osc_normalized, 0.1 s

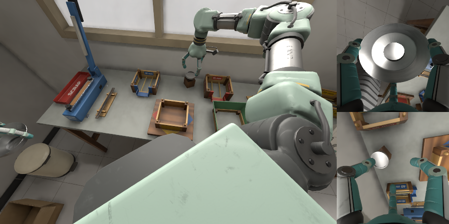R 529 -477 190, 4 -3 -100, -19 98 -4, 87, tips 0 -52 147, 45 25 147, -45 26 146. L 539 413 195, 0 0 -100, 98 20 0, 141, tips 0 83 145, 67 -35 147, -67 -36 147. Base. Camera 87 -36 633, 47 -28 -84, -51 -86 0

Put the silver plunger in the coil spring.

[0.038, -0.024, -0.035, 0.000, 0.000, 0.000, -0.23, 0.000, 0.000, 0.000, 0.000, 0.000, 0.000, 0.000, 0.000, 0.000, 0.000, 0.000, 0.000, 0.000, 0.000, 0.000, -0.77, 0.000, 0.000, 0.000, 0.000, 0.000, 0.000, 0.000, 0.000, 0.000, 0.000, 0.000, 0.000]
